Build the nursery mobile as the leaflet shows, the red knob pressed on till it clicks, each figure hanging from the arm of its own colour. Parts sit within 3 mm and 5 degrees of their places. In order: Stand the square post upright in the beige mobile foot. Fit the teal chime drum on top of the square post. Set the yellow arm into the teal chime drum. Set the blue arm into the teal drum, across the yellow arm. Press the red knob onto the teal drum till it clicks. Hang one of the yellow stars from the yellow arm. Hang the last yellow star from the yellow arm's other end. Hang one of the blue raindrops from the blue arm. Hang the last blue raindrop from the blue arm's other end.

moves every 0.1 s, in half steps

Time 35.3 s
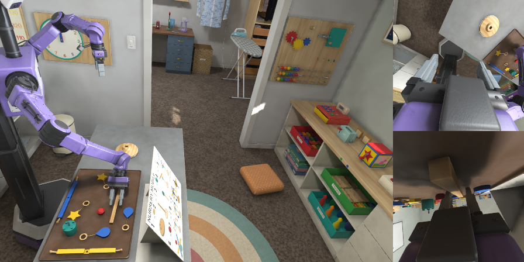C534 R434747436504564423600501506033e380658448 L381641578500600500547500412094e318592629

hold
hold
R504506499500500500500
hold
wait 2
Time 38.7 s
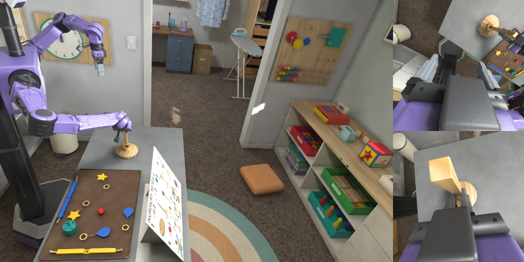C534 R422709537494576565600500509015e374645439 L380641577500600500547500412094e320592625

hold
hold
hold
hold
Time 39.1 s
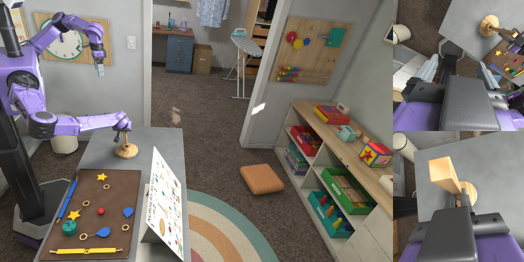C534 R422709537494576565600500509015e375646440 L380641577500600500547500412094e319592627

hold
R507506508
R507508508
R509508508
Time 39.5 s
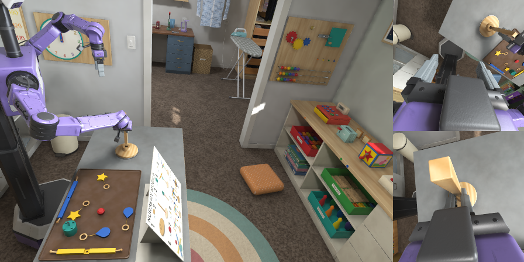C534 R423709538493576565600501509015e376646441 L381641578500600500547500412094e319592628

hold
hold
hold
hold
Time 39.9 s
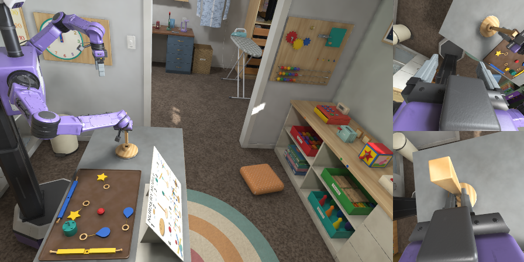C534 R423710539493576564600500510015e376646441 L381641579500600500547500412094e319592628

hold
hold
R503510491
R503516491500500500500
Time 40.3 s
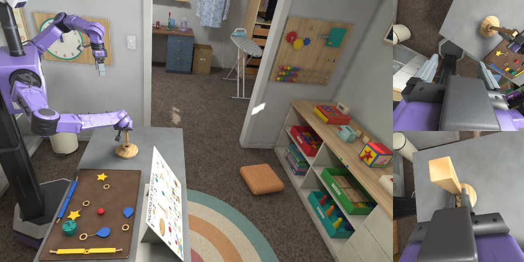C534 R423710539494576564600500509015e375646440 L381641579500600499547499412094e319592626

R501526489
R501532489498500501500
R500532494
R502528499
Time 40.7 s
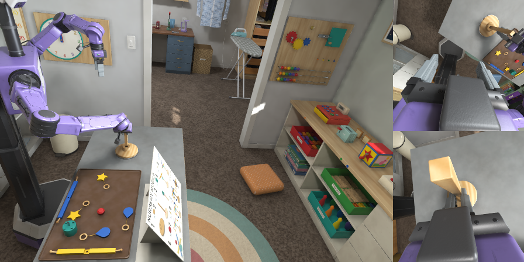C534 R423713537494577564600500509015e375646440 L380641577500600500547500412094e320592625

R503520501
hold
hold
hold
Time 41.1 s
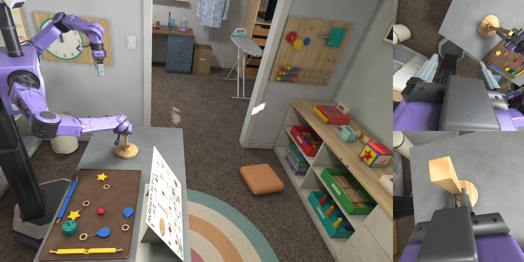C534 R422715538494577564600500509015e376647441 L380641577500600500547500412094e319592626

hold
hold
hold
R504504499500500500500
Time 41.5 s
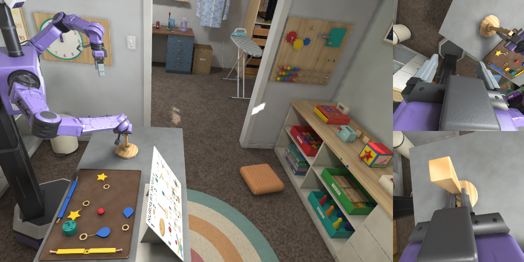C534 R423715538494577564600500509015e376647441 L381641578500600500547500412094e319592627

hold
hold
hold
hold
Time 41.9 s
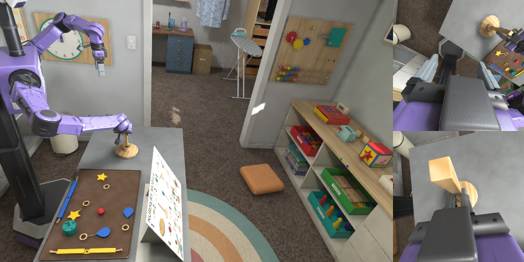C534 R423715539494577563600500509015e376647441 L381641579500600500547500412094e319592626

R504506492
R504508492
R505512494
R503514497
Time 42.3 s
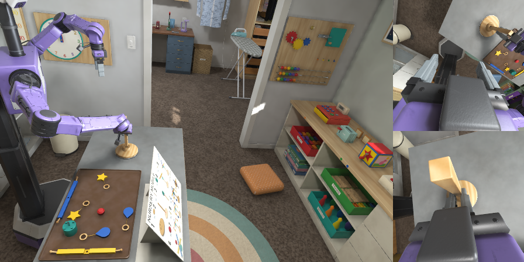C534 R423715538494577564600500509015e375647440 L380641577500600500547500412094e320592625

R502516499
R502516499
R503516501
R504514501
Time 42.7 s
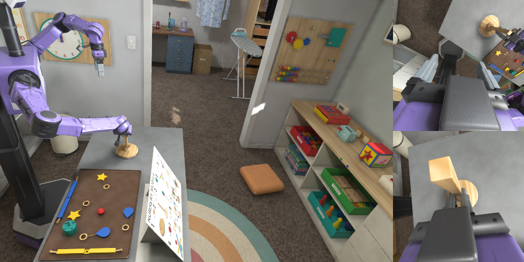C534 R422717538494577564600500509015e376647441 L380641577500600500547500412094e319592626

hold
hold
hold
R504508501
